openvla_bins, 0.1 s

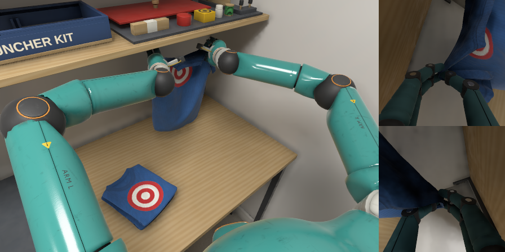R 76 -314 908, -20 -50 84, 34 -84 -42, 0, tips 0 -8 146, 12 1 146, -12 0 146. L -111 -232 789, -16 -51 85, 32 78 53, 0, tips 0 3 145, 12 -3 145, -12 -5 147. Base. Camera 738, 3 -76 -65

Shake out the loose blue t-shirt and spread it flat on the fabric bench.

124 125 132 128 129 129 0 128 128 128 128 128 128 128 128 128 124 125 132 128 128 128 0 128 128 128 128 128 128 128 128 128 128 128 128
